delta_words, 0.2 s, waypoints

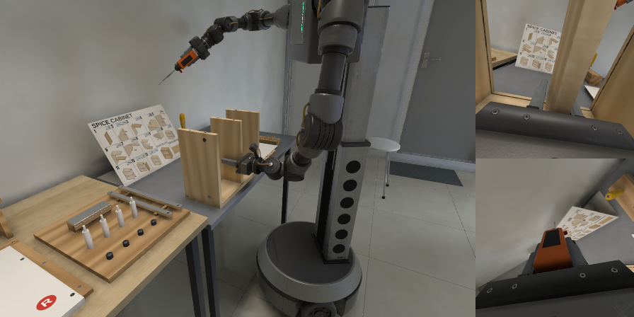R -271 57 1414, -74 58 -36, 52 82 25, 42. L -57 426 964, -88 -1 48, 48 0 88, 30. Base. Camera 1279, -1 40 91, 100 3 0

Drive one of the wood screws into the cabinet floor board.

R right 1 up 1 tipaway 0 close 10 L right 1 ccw 1 close 30 B500500500
